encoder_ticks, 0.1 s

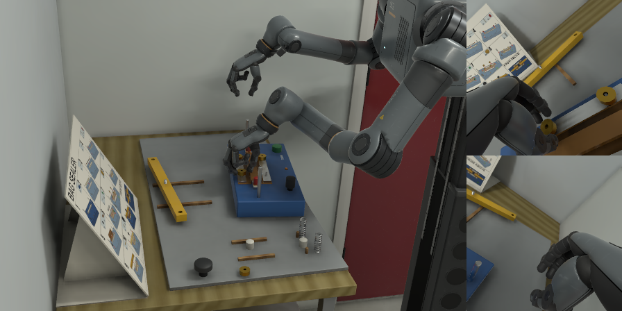R joints -12 43 -5 129 26 -71 26, 479 -330 209, 0 -1 -100, 100 -1 0, 27, tips 17 25 123, 25 68 124, 6 69 124, -13 40 66. L joints 28 20 -68 96 -3 -82 85, 495 -26 94, -1 -1 -100, -99 -15 1, 27, tips 17 -25 123, 26 -69 125, 6 -68 124, -13 -41 66. Torso joints 851. Base. Camera 591 1430 840, -4 -90 -44, -100 3 3
1915,2532,1997,3512,2342,1236,2347,27,17,25,123,25,68,124,6,69,124,-13,40,66,2370,2274,1276,3145,2014,1112,3012,27,17,-25,123,26,-69,125,6,-68,124,-13,-41,66,851,0,0,2048

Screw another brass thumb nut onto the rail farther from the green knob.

1915,2532,1997,3512,2342,1236,2347,27,17,25,123,25,69,124,6,69,124,-13,40,66,2373,2149,1305,3027,1972,936,3217,27,17,-25,123,25,-68,125,6,-68,124,-13,-40,66,851,0,0,2048
